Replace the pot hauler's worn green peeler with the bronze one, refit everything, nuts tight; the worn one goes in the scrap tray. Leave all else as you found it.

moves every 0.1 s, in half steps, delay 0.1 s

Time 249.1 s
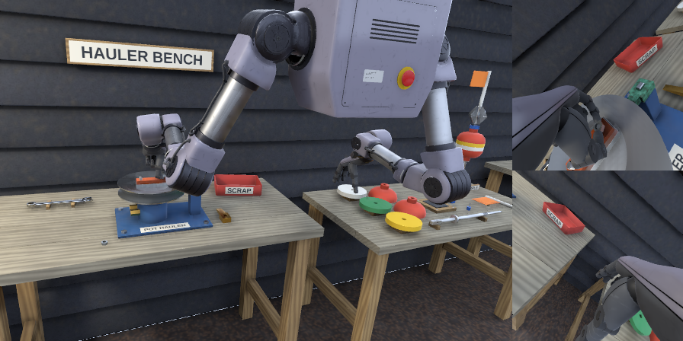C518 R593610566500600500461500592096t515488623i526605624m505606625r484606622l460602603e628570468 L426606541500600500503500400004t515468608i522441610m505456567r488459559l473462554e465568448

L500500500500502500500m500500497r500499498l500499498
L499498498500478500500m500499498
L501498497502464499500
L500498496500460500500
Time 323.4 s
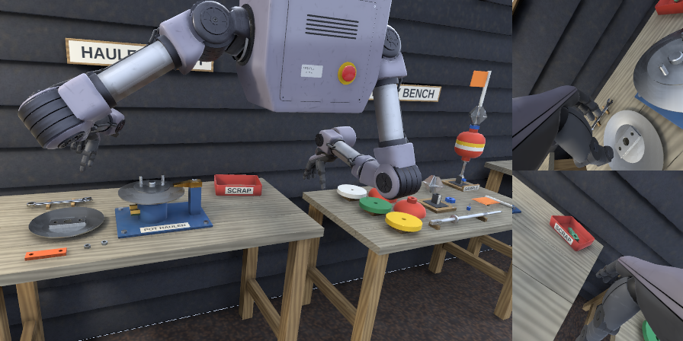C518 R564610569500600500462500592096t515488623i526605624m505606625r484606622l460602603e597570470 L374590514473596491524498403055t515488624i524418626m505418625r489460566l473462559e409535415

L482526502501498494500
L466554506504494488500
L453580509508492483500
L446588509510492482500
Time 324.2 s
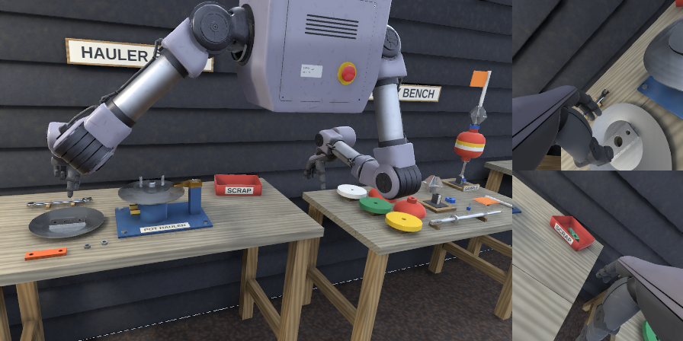C518 R564610569500600500462500592096t515488623i526605624m505606625r484606622l460602603e597570470 L360615517492600497531500405055t515488624i524418626m505418625r489460566l473462559e417552430

L469578503505494490500
L489562502
L499538498
L502516499
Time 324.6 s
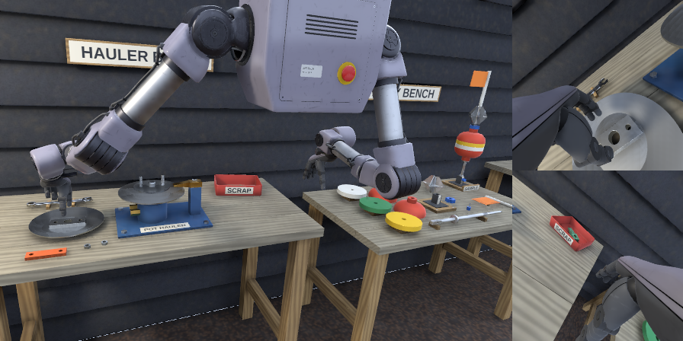C518 R564610569500600500462500592096t515488623i526605624m505606625r484606622l460602603e597570470 L353631518501600500535500406055t515488624i524418626m505418625r489460566l473462559e418557445

L502502499
L503500498500498500500
L504500500
L504500500
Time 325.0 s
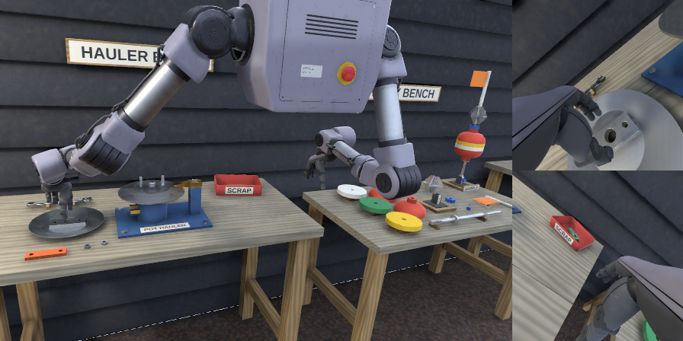C518 R564610569500600500462500592096t515488623i526605624m505606625r484606622l460602603e597570470 L354633518500600500535500406055t515488624i524418626m505418625r489460566l473462559e419557445

hold
hold
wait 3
L501498502
hold
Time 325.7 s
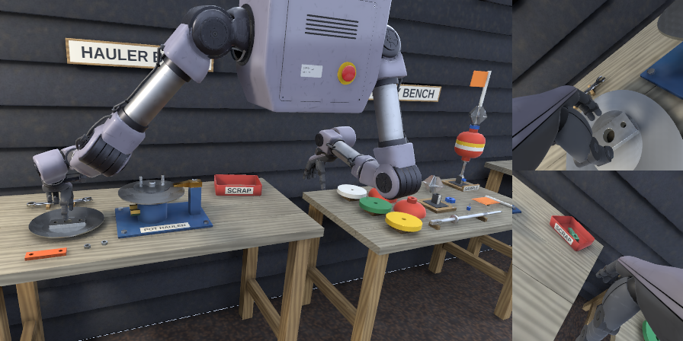C518 R564610569500600500462500592096t515488623i526605624m505606625r484606622l460602603e597570470 L354633518500600500536500407055t515488624i524418626m505418625r489460566l473462559e419558445

hold
hold
L502518499498502501500
L503534498
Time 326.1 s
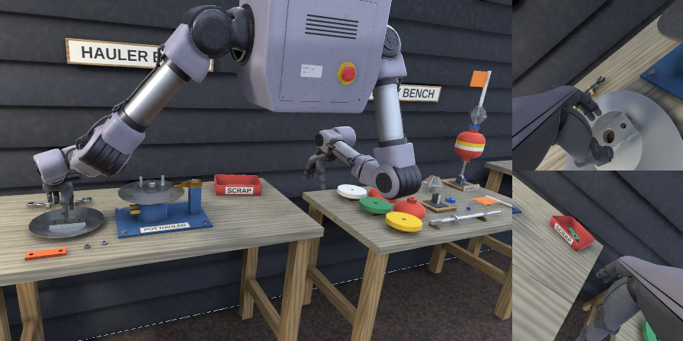C518 R564610569500600500462500592096t515488623i526605624m505606625r484606622l460602603e597570470 L354633518500600500535500407055t515488624i524418626m505418625r489460566l473462559e419558445

L504540500500502500500
L501534497
L499522498
hold
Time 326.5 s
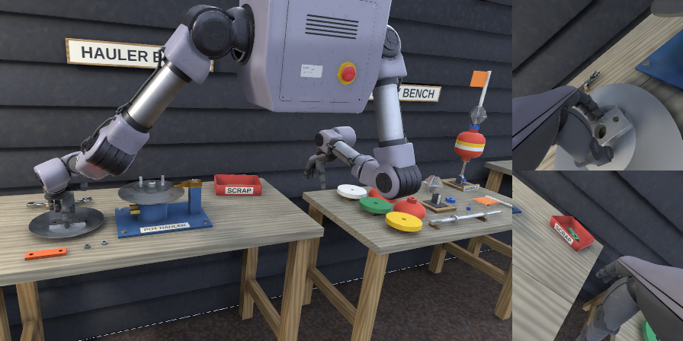C518 R564610569500600500462500592096t515488623i526605624m505606625r484606622l460602603e597570470 L355641517500600500534500406055t515488624i524418626m505418625r489460566l473462559e421559450

hold
hold
L500500500t500495500i500503500m500503500
Lt500494500i500505500m500505500
Lm500505500
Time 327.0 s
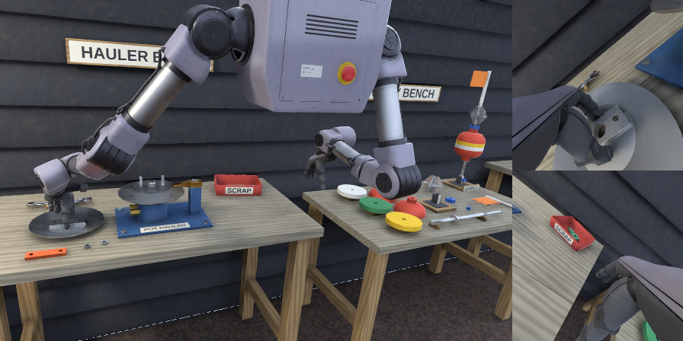C518 R564610569500600500462500592096t515488623i526605624m505606625r484606622l460602603e597570470 L355641517500600500534500406051t515486624i524419626m505419625r489460566l473462559e421559450

Lt500496500i500505500m500505500
Lt500497500i500505500m500505500
Lt500501500i500505500m500505500
Li499506500m500502500
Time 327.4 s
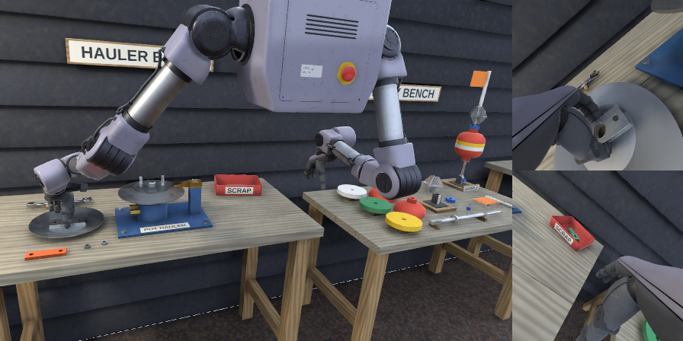C518 R564610569500600500462500592096t515488623i526605624m505606625r484606622l460602603e597570470 L355641517500600500534500406042t515482624i523425626m505426625r489460566l473462559e421559450

Lt500493499i500503499m500503499
Lt501478496i499510498m500509497r500500498l500500498
Lt503465490i499517496m500516495r500500497
Lt503463488i498519495m500518494r500500497l500500497
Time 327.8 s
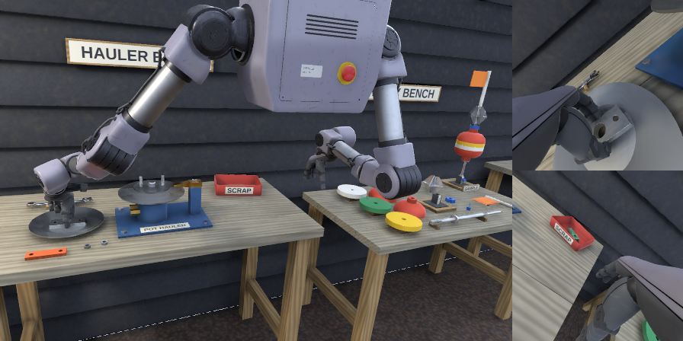C518 R564610569500600500462500592096t515488623i526605624m505606625r484606622l460602603e597570470 L355641517500600500534500406039t515481624i523426625m505427625r489460565l473462558e421559450

Lt504463487i498521494m500520493r500500497
Lr500500497l500500498
Lr500500497l500500498
Lr500499497l500500498
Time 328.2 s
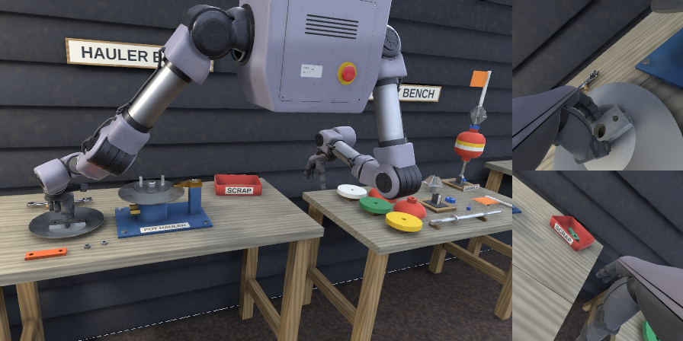C518 R564610569500600500462500592096t515488623i526605624m505606625r484606622l460602603e597570470 L355641517500600500534500406037t515480624i523427625m505427625r489460560l473462555e421559450

hold
Lr500499498l500499498
L500498500
L500492500r500499498l500499498
L500488500
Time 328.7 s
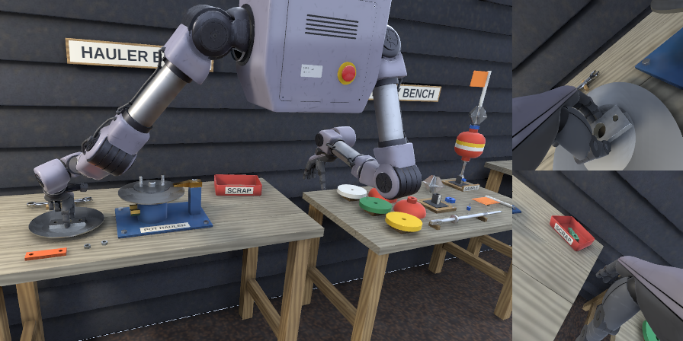C518 R564610569500600500462500592096t515488623i526605624m505606625r484606622l460602603e597570470 L355641517500600500534500406037t515480624i523427625m505427625r488458557l473462553e421559450

L498484501
L497478502l500499499
L493474504
L492468503
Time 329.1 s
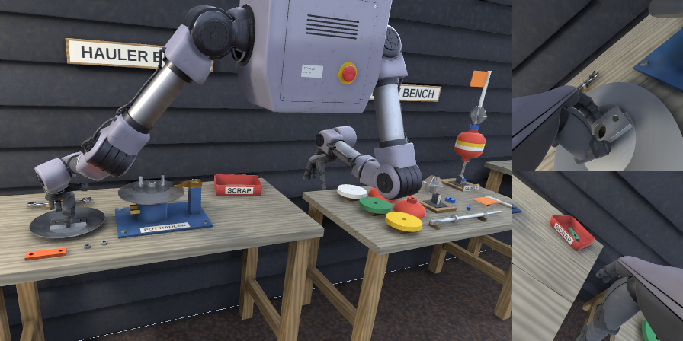C518 R565610568500600500462500592096t515488623i526605624m505606625r484606622l460602603e597571470 L356640517500600500534500406038t515480624i523427625m505427625r488458556l472461551e421559449

L495454503
L497444502
L497438502
L499434503
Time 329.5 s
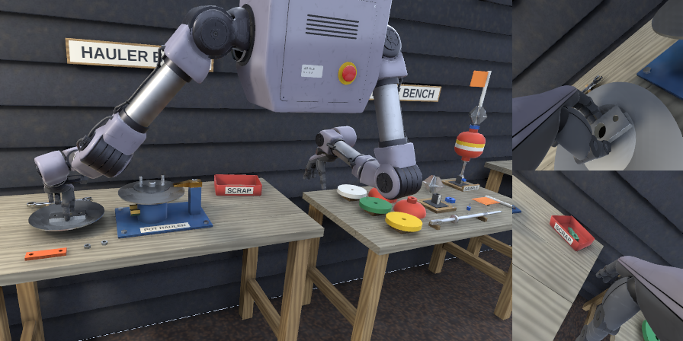C518 R565610569500600500462500592096t515488623i526605624m505606625r484606622l460602603e597570470 L356633517500600500534500406038t515480624i523427625m505428625r488458556l472460551e420558444

L503424505
L506418506
L505418504
L508414505
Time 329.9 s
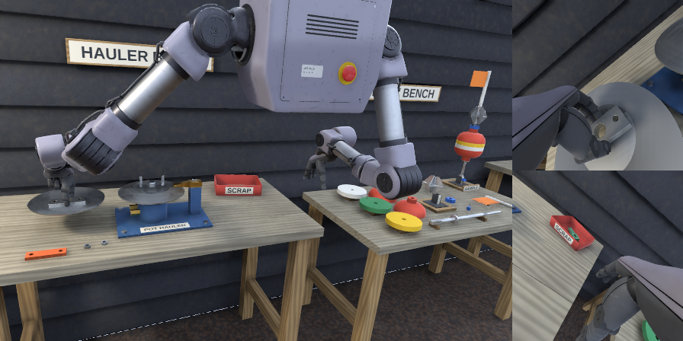C518 R565610569500600500462500592096t515488623i526605624m505606625r484606622l460602603e597570470 L356622518500600500534500406038t515480624i523427625m505428625r488458556l472460551e416553436

L512416507500500500500
L521418510
L530426514
L541434516
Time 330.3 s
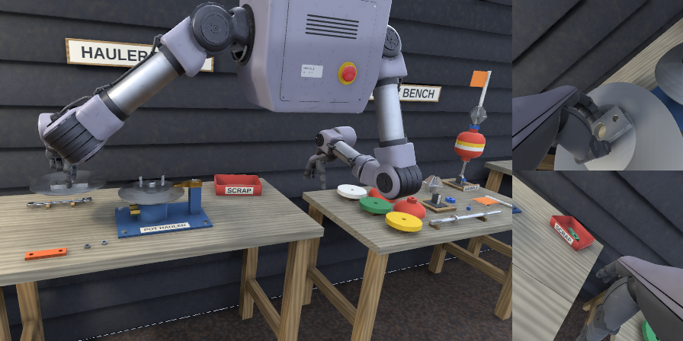C518 R564610568500600500462500592096t515488623i526605624m505606625r484606622l460602603e597570470 L359606518500600500535500406038t515480624i523427625m505428625r488458556l472460551e411545428

L552444518
L561454520
L566464521
L568472525500498500500
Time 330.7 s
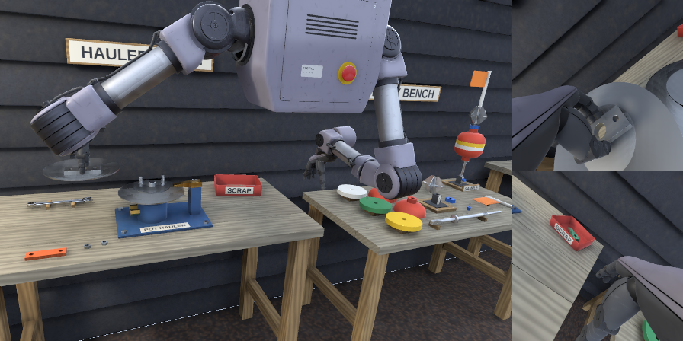C518 R564610568500600500462500592096t515488623i526605624m505606625r484606622l460602603e597570470 L370594522500600500535500406038t515480624i523427625m505428625r488458556l472460551e409541424

L568480525
L571484525
L570486524
L571490525
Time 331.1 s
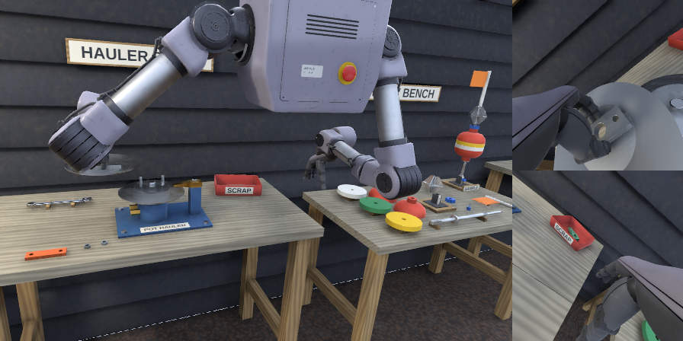C518 R564610569500600500462500592096t515488623i526605624m505606625r484606622l460602603e597570470 L385591527499600500536500407038t515480624i523427625m505428625r488458556l472460551e417550426

L571492525
L572492527
L571492525
L570490524
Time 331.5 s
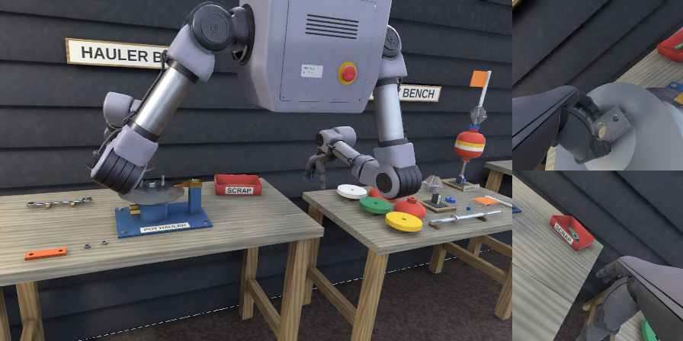C518 R564610569500600500462500592096t515488623i526605624m505606625r484606622l460602603e597570470 L400591531499600500536500407038t515480624i523427625m505428625r488458556l472460551e433565434

L569492522
L561494520
L550502518
L532510513
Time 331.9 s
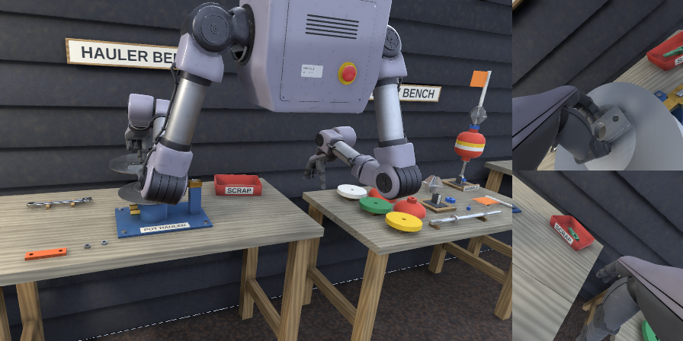C518 R564610569500600500462500592096t515488623i526605624m505606625r484606622l460602603e597570470 L413591535499600500536500407038t515480624i523427625m505428625r488458556l472460551e454574446

L516518506
L504514502
L498504501
hold
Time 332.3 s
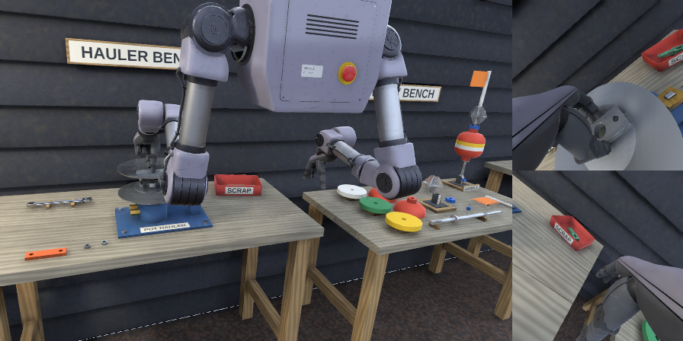C518 R564610568500600500462500592096t515488623i526605624m505606625r484606622l460602603e597570470 L419596537500600499535500406038t515480624i523427625m505428625r488458556l472460551e463576449

hold
hold
hold
Lt505462486r500499500l500499500
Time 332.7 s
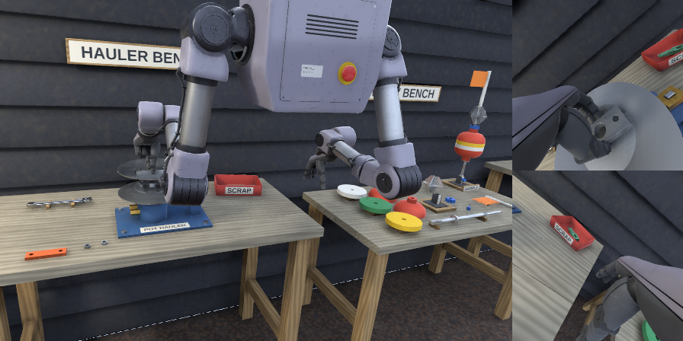C518 R564610568500600500462500592096t515488623i526605624m505606625r484606622l460602603e597570470 L419596537500600500535500406038t515480624i523427625m505428625r488458556l472460551e463576449

hold
hold
hold
hold
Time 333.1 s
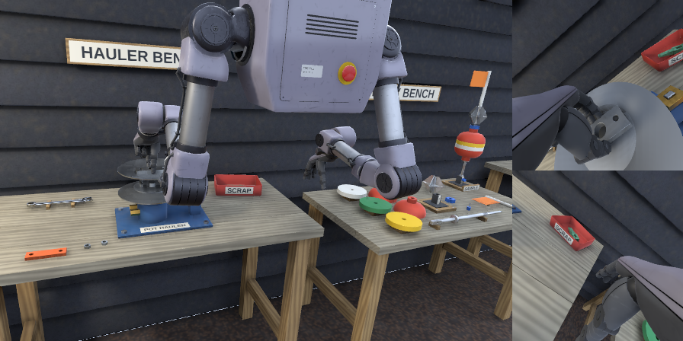C518 R564610568500600500462500592096t515488623i526605624m505606625r484606622l460602603e597570470 L419596537500600500535500406038t516480624i523427625m505428625r488457556l472460551e463576449

L497492502
hold
L497490502
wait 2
L498492501
L497496502
L495500503497502499500
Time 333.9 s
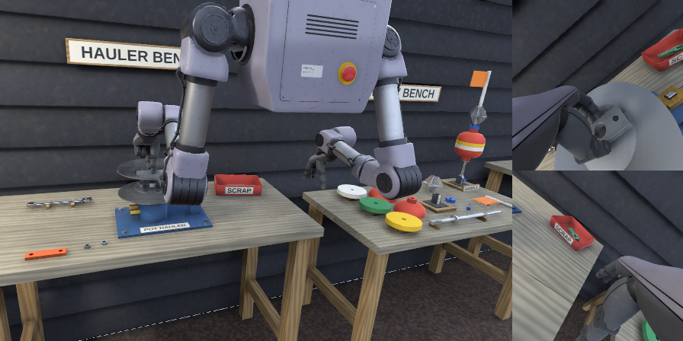C518 R564610568500600500462500592096t515488623i526605624m505606625r484606622l460602603e597570470 L419596537500600500535500406038t516480624i523427625m505428625r488457556l472459551e463576449

L497500502
L497498502
L498496501
L498494501
